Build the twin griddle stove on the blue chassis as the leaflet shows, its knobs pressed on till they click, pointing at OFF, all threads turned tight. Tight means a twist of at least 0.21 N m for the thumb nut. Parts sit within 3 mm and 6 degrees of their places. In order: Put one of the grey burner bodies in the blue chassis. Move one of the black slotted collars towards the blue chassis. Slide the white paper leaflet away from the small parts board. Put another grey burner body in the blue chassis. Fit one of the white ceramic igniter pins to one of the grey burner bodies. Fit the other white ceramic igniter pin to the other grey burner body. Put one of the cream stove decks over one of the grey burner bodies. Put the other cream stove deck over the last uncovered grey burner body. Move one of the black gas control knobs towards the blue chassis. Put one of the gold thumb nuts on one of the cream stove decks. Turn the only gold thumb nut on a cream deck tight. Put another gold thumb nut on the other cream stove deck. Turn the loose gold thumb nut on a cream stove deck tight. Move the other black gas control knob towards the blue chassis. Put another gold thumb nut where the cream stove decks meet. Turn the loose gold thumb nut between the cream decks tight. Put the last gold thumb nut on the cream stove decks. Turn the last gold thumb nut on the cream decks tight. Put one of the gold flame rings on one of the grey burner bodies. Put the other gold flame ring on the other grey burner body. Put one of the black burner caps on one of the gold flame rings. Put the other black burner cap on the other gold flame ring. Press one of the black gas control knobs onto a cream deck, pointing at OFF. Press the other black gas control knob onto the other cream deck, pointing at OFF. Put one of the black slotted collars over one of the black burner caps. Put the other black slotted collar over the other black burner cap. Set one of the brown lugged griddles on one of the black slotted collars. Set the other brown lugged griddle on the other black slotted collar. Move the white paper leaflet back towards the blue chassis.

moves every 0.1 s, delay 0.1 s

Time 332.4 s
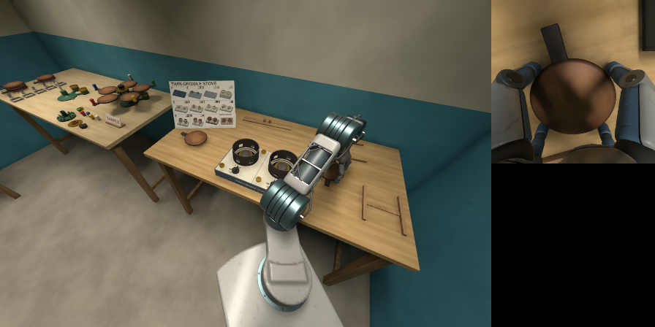C548 R614670396500600500493500600144t500418657i582500658m500582658r418500658e568575350 E481548

Rt500521504i466500504m500467504r533500504
Rt500528502i456500501m500457501r543500501
Rt500527502m500458501
hold
hold
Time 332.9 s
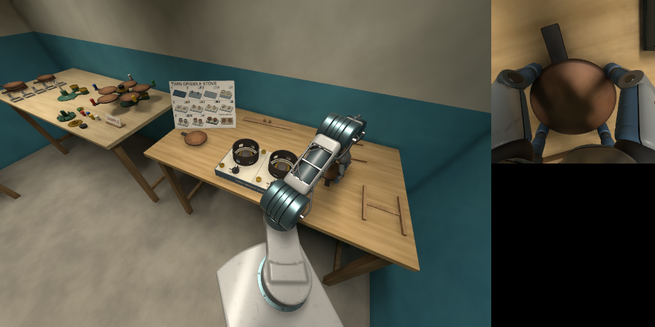C548 R614671396500600500493500600140t500421658i580500659m500579659r421500659e568575350 E481548

R499487500500499500500
R498471500500498500500
R494450500500495499500
R487438498500491500500
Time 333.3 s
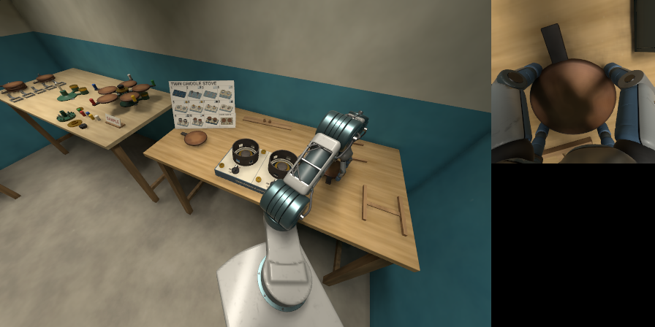C548 R613660396500600500489500599140t500421658i580500659m500579659r421500659e565570348 E481548

R474437497500486500500
R462443496500482500500
R448456494500479500500
R439468493500476500500
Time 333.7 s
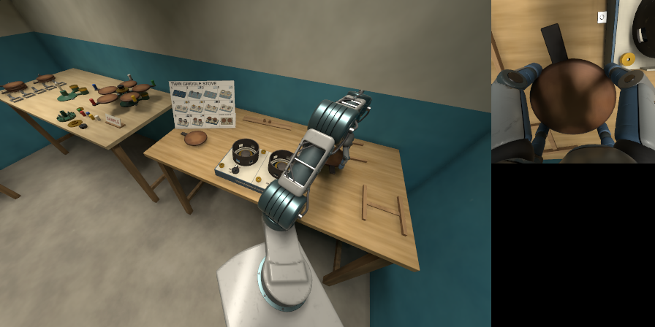C548 R598638394500600500465500594140t500421658i580500659m500579659r421500659e552558341 E481548

R433480492499476500500
R431488493499476500500
R431493493499479501500e454488481
R432495492500482501500
